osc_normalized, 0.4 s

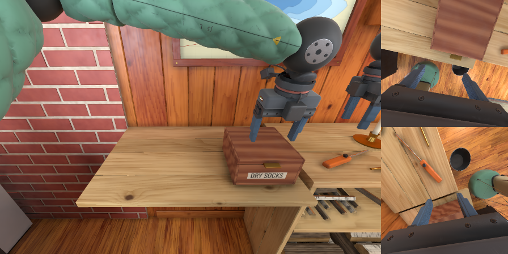R 570 -530 213, 0 0 -100, -98 19 0, 59. L 489 -233 215, 14 -1 -99, -3 -100 1, 90. Head -2 29. Camera 150 -10 435, 87 -3 -49, -4 -100 0

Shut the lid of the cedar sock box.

[0.003, -0.002, -0.003, 0.000, 0.000, 0.001, -0.07, -0.004, 0.016, 0.022, 0.000, 0.000, 0.001, -0.63, 0.000, 0.000]
